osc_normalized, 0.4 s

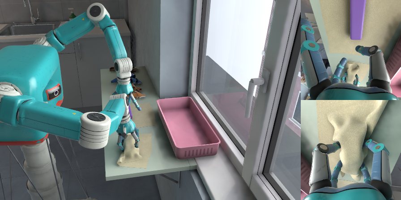R 450 -96 23, 17 -1 -98, -69 71 -13, 62, tips 0 -37 123, 40 0 123, 0 38 124, -37 0 124. L 431 126 98, -1 0 -100, 64 77 -1, 35, tips 0 24 123, 96 0 109, 0 -24 123, -92 0 112. Base. Camera 465 -1093 768, 7 88 -47, 100 -8 -1

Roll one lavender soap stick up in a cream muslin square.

[0.000, 0.000, 0.000, 0.000, 0.000, 0.000, 0.31, 0.000, 0.088, -0.024, -0.136, 0.000, -0.038, 0.000, -0.109, -0.040, 0.138, 0.000, -0.048, 0.000, 0.000, 0.000, 0.000, 0.000, 0.000, 0.44, 0.000, 0.000, 0.000, 0.000, 0.000, 0.000, 0.000, 0.000, 0.000, 0.000, 0.000, 0.000, 0.000, 0.000, 0.000]
